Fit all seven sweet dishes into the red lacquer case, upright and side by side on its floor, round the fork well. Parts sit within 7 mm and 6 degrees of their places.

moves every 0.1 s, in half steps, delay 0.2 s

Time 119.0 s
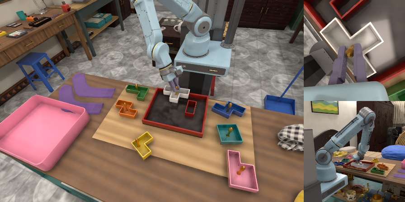C547 R517637395538585463430500429013e485530462

R500510500
R500510500
R500510500
R500510500
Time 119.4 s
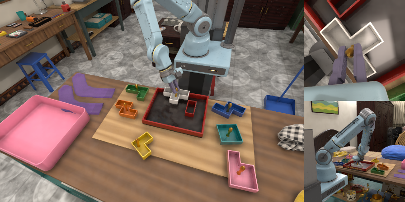C547 R517639395538585463430500429013e484531461

R500512500
R500512500
R500510500
R500506500
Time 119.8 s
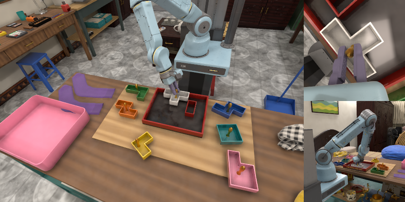C547 R517642394538585463430500428013e483533460

hold
hold
R500500500500500500511
hold
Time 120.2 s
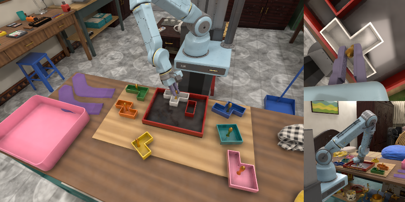C547 R517643394538585463430500429013e482534459

hold
hold
hold
hold
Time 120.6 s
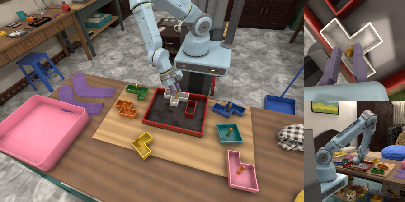C547 R517643394537585463430500429024e482534459

R498476499
R495452493
R483436479e521466525
R469436459502500501507e520474513
R453456437e510494485
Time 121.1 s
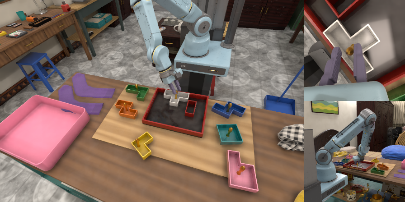C547 R517638394537585463430500429024e485531461

R443480418502498501500e500518459
R436498410502498501500e494534444
R436502407503500503500e492540440
R436502410503500503500
